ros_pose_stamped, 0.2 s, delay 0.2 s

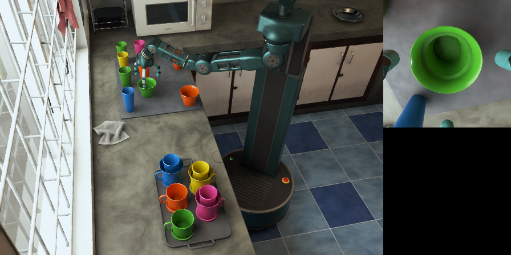R 191 -645 139, -1 -2 -100, 9 100 -3, 119, tips 0 -68 153, 59 34 152, -59 34 152. Base. Camera 1561 351 1375, -64 -33 -69, -47 88 1
pose: {position: {x: 0.1909, y: -0.6455, z: 0.1389}, orientation: {x: -0.047, y: -0.999, z: 0.012, w: 0.003}}
gripper: {position: 0.1192}
thumb: {thumb_x: 0.0000, thumb_y: -0.0679, thumb_z: 0.1526}
index: {index_x: 0.0588, index_y: 0.0340, index_z: 0.1523}
middle: {middle_x: -0.0588, middle_y: 0.0340, middle_z: 0.1523}
base: {forward: 0.0000, left: 0.0000, turn_left: 0.000}

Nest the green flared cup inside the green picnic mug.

pose: {position: {x: 0.1836, y: -0.6513, z: 0.1349}, orientation: {x: -0.051, y: -0.999, z: 0.017, w: 0.004}}
gripper: {position: 0.1195}
thumb: {thumb_x: 0.0000, thumb_y: -0.0678, thumb_z: 0.1525}
index: {index_x: 0.0590, index_y: 0.0344, index_z: 0.1522}
middle: {middle_x: -0.0594, middle_y: 0.0336, middle_z: 0.1523}
